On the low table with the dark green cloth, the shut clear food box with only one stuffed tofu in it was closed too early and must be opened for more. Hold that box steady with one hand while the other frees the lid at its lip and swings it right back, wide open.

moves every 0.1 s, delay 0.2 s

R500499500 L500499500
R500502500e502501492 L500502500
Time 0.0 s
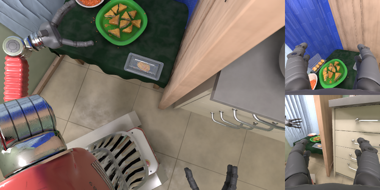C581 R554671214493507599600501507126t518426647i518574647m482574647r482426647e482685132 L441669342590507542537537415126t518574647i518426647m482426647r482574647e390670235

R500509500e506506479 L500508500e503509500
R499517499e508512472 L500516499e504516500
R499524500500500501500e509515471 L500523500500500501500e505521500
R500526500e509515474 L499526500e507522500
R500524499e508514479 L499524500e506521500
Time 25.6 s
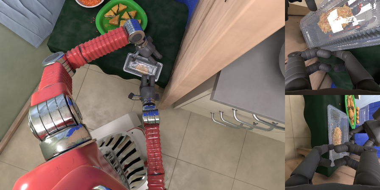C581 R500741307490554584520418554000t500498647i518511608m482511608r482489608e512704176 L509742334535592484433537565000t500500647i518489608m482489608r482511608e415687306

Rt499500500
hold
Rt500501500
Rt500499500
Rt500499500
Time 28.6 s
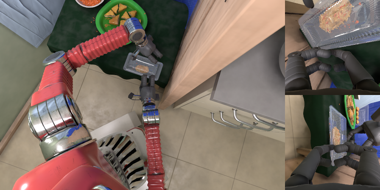C581 R500740307490554584520418554000t500500647i518511608m482511608r482489608e512704176 L510742335535592484433537565000t500500647i518489608m482489608r482511608e416687307

R497497494
R497499493
R498501494 L499499499
R499502497 L499499498
R499503499 L499499497
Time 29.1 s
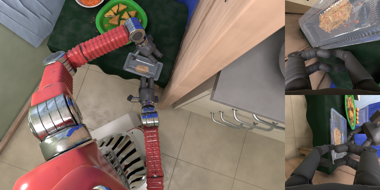C581 R499740304490554584520418554000t500500647i518511608m482511608r482489608e512705173 L509742335535592484433537565000t500500647i518489608m482489608r482511608e416687307

R499503500 L499499497
L499499497
L499498498
hold
hold
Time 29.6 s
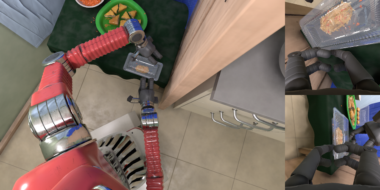C581 R499741304490554584520418554000t500500647i518511608m482511608r482489608e511705173 L509742334535592484433537565000t500500647i518489608m482489608r482511608e415687306

hold
hold
R500499500
hold
hold
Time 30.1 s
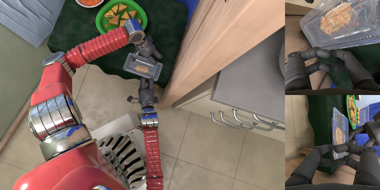C581 R499741304490554584520418554000t500500647i518511608m482511608r482489608e511705173 L509742334535592484433537565000t500500647i518489608m482489608r482511608e415687306

R501498501500502500500
R502498503500504500500
R502498504
R502499504e505498505
R502499506e510497506
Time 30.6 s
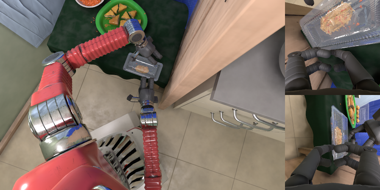C581 R500741305493554584522419554000t500500647i518511608m482511608r482489608e509705174 L509742334535592484433537565000t500500647i518489608m482489608r482511608e415687306

R502499506e509497507
R502498506e506497507
R502498506500500501500e504497506 Lt501499499
R502498505502500505500t501500500e507497503
R503499503504500509500 L499500497
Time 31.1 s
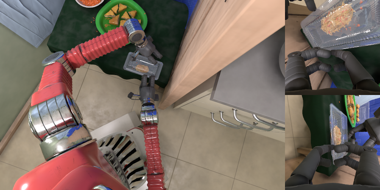C581 R500741308493554584522419554000t500500647i518511608m482511608r482489608e513704177 L509741335536592484433537565000t499502648i518489608m482489608r482511608e415687306

R503499502505499511500t501500500 Lt501496498
R503500502506499512500 Lt501495498
R503500502506499512500 Lt502494498
R503500502506499512500t501501500
R502500502506499512500 Lt502493498
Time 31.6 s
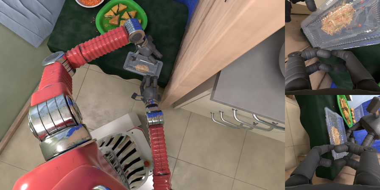C581 R501741308482544588537420548000t500499646i518511608m482511608r482489608e520703176 L509741335536592484433537565000t500503647i518489608m482489608r482511608e415687306

R502500502505499512500 Lt502493498
R501500500505498512500t499499501
R502500499505498512500
R502501499505499512500 Lt500499500
R502502499504499512500 Lt499500500
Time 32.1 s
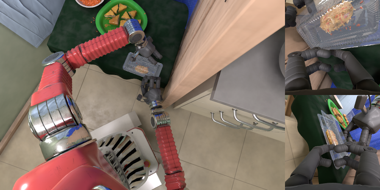C581 R501741309471530591553426541000t500500647i518511608m482511608r482489608e536695180 L509742334535592484433537565000t501497646i518489608m482489608r482511608e415687306

R503503499504499512500m500499501 Lt500501500
R502504499504499511500t500499501 Lt500501500
R500503499502498507500m500498502
Lt500499500
R498501500500499502500m500498501
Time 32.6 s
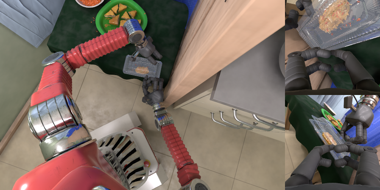C581 R503741309467518593565434536000t500501647i518511608m482512608r482489608e544686189 L509742334535592484433537565000t500500647i518489608m482489608r482511608e415687306

Rt500499500m500497501
hold
Rm500497500
hold
hold
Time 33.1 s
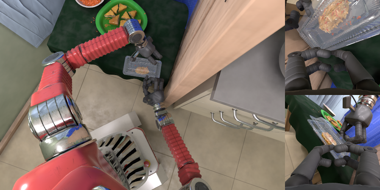C581 R503741309466517593566434536000t500500647i518511608m482511609r482489608e544685189 L509742334535592484433537565000t500501647i518489608m482489608r482511608e415687306

Rt501500499
Rm500497499 Lt501497499
hold
hold
hold
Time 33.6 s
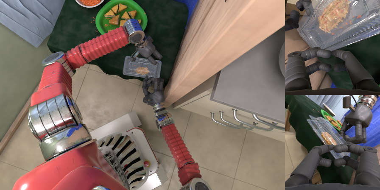C581 R503741309467517593566434536000t500499647i518511608m482511608r482489608e544685189 L509742334535592484433537565000t500500647i518489608m482489608r482511608e415687306

hold
Rt500501500
Rt500502500 Lt500499499
hold
hold
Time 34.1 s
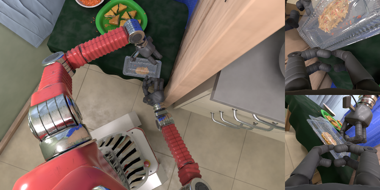C581 R503741309467517593566434536000t500499647i518511608m482511608r482489608e544685189 L509742334535592484433537565000t500499647i518489608m482489608r482511608e415687306

hold
hold
hold
Rt500502499 Lt501499500
hold
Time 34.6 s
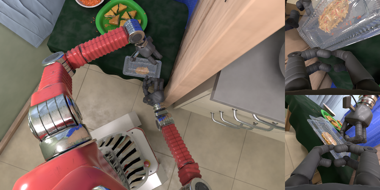C581 R503741309466517593566434536000t500499647i518511608m482511608r482489608e544685189 L509742334535592484433537565000t500499646i518489608m482489608r482511608e415687306

hold
Rt501503499
R497501500499499499500 L500499501
R497500500498499494500 L500500504t500499500
R497498500498500489500m500497499 L497500509500499500500
R497496500498500486500t500502499 L490496514498496499500t500501500
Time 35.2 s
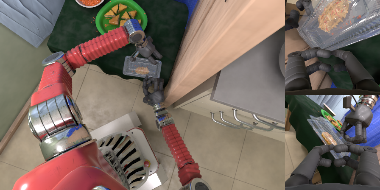C581 R503741309467519592564432537000t501500647i518511608m482511608r482489608e544686188 L509742334535592484433537565000t501499647i518489608m482489608r482511608e416687306

R496493500498500484500m500501500 L479491516497492498500e486497495
R498493499499501483500t499499500 L466488514497490497500e473496488
R500495498500502483500t499498501m500502500 L456488509497488497500t499500500e465494482
R502496499500503483500 L454491507496487497500e464494477
R500496500501504483500m500501500 L454494506496487496500e467496472
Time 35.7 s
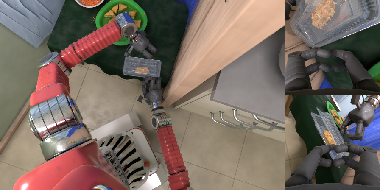C581 R502740309475530592543418538000t500502646i518511608m482510608r482489608e528700176 L498738341540590485427542555000t501500646i518489608m482489608r482511608e405685302

R499497500501504483500 L453497504497486496500e469498467
R500496500501504484500 L454500498497485496500
R500496500501503487500 L462506488497485497500
R500498500501502490500 L471511479498485498500
R499498500501501495500 L489511477499489498500
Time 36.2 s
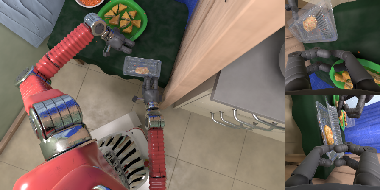C581 R503738309490534594519408535000t500500647i518511608m482511608r482489608e509706172 L474737342550586491419550531000t500500646i518489608m482489608r482511608e389684283

R500499500500501498500 L502509482500493498500
L509504492500496499500
L510501501500497500500
L510499506500497500500
L509499506500496500500
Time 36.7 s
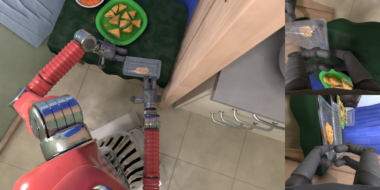C581 R503738309494534594513407534000t500500647i518511608m482511608r482489608e506706172 L471742334554584498417553517000t500500646i518489608m482489608r482511608e388687273

L509499506500496500500
L508499505
hold
R499498499
hold
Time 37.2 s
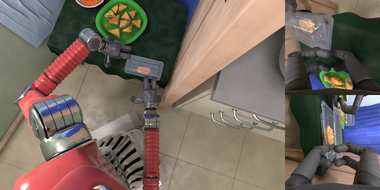C581 R503738309494534594513407534000t500500647i518511608m482511608r482489608e506706172 L476742338554584501416553513000t500500646i518489608m482489608r482511608e391689275

R500499500
hold
L498498500501498499500
L492495500501495497500e498502485
L486492495501491496500e494502472
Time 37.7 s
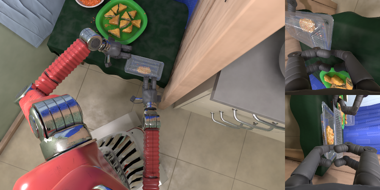C581 R503738309494534594513407534000t500500647i518511608m482511608r482489608e506706172 L476742338554584501416553513000t500500646i518489608m482489608r482511608e391689274

L483490480501487494500e491500452
L484490465501483493500e492499433
L487494457501482493500e499498422
L495499456502482493500
L508502457503483493500
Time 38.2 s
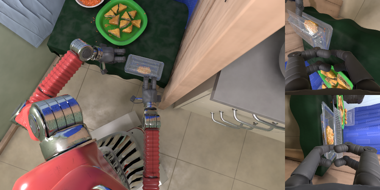C581 R503738309494534594513407534000t500500647i518511608m482511608r482489608e506706172 L469738328560579516421561495000t500500646i518489608m482489608r482511608e388689246

L519503463503485493500
L525503479503489495500e528503461
L526502495502493497500e521508488
L522500508e514513507
L517496514500499500500e511514515
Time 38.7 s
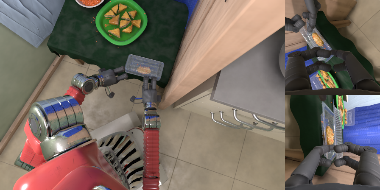C581 R503738309494534594513407534000t500500647i518511608m482511608r482489608e506706172 L476739311561571536432570479000t500500646i518489608m482489608r482511608e401689219

L508489513
R500499499499500501500 L503482509499500501500
R503500499495499502500 L502476510
R506500500491499503500 L503474512499500501500
R506501502488499504500e512496511 L504476514499500501500
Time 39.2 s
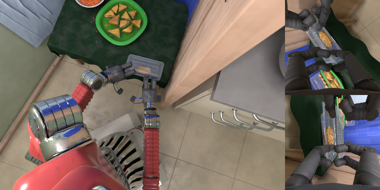C581 R503738308494535593514408536000t500500647i518511608m482511608r482489608e507706172 L482734317560571537432570477000t500500646i518489608m482489608r482511608e404694227

R506502504488500505500e515494514 L504479515499500501500
R504503504490500504500e514494512 L505482518499500501500
R502502502493500502500e511495509 L505482522499500501500
R501501500496500501500 L507484529499500501500
Rt500499500 L509488536499500501500e513511546
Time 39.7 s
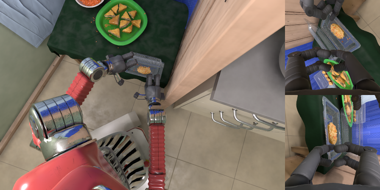C581 R506740310490552585519417553000t500501647i518511608m482511608r482489608e513703178 L485723326559573535431568475000t500500646i518489608m482489608r482511608e405699241

L511495543498500502500e516510550
Rt500498500 L511503545498500502500e517506548
L510512541499500502500
Rt500498501 L509519536499500502500
Rt500498501 L507524529
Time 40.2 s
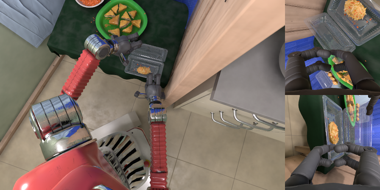C581 R507741309490554584520419555000t500501646i518511608m482511608r482489608e514703178 L490721347557576533429565474000t500500647i518489608m482489608r482511608e413703266

L505525521499500501500
Rt500498501 L504522513499500501500
L502517508
L501512504500500501500
L500507502
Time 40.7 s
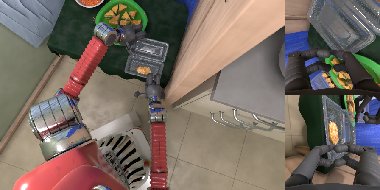C581 R507741309490554584520419555000t500500647i518511608m482511608r482489608e514703178 L493734359555578531427563472000t500500647i518489608m482489608r482511608e417703273

Rt500498501
hold
Rt500497501
hold
hold
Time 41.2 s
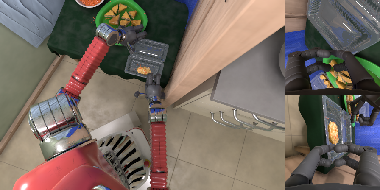C581 R507741309490554584520419555000t500501647i518511608m482511608r482489608e514703178 L493737360554578531427562472000t500500647i518489608m482489608r482511608e417703274

R497492495 L496489497
R494485489 L492478493501500499500e493499494
R492478484t500499500 L485469488501502498500e486497491
R490475480t500502500 L480467485501504497500
R490474477t500502499 L476466484502506497500
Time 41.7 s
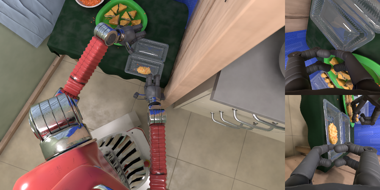C581 R505737306490554584520419555000t500498647i518511608m482511608r482489608e512705174 L491731358555577532427563473000t500500647i518489608m482489608r482511608e414703271

R489475476 L474467482502507498500
R490476476 L472470481502508498500
R490477476 L471473481502507498500e475488485
R492482481 L476480485501505498500e483491486
R494488486 L483487489500504498500
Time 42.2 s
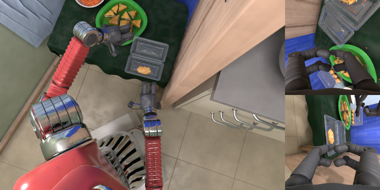C581 R500724294490554584520419555000t500500646i518511608m482511608r482489608e509708163 L477714348562574528427567484000t500500647i518489608m482489608r482511608e399696265

R496493493 L491493494
L497497498500501500500
R500499500
hold
hold
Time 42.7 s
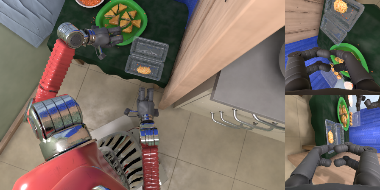C581 R498720289490554584520419555000t500500646i518511608m482511608r482489608e508709160 L471709344564572525428568488000t500500647i518489608m482489608r482511608e396694262

hold
hold
hold
hold
hold
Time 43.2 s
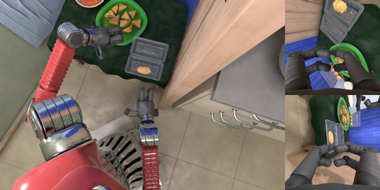C581 R498720289490554584520419555000t500500646i518511608m482511608r482489608e508709160 L471709344564573525428568488000t500500647i518489608m482489608r482511608e396694262

hold
hold
hold
hold
hold
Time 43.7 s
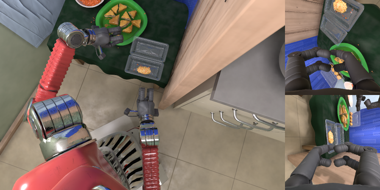C581 R498720289490554584520419555000t500500646i518511608m482511608r482489608e508709160 L471709344564573525428568488000t500500647i518489608m482489608r482511608e396694262

hold
hold
hold
hold
hold
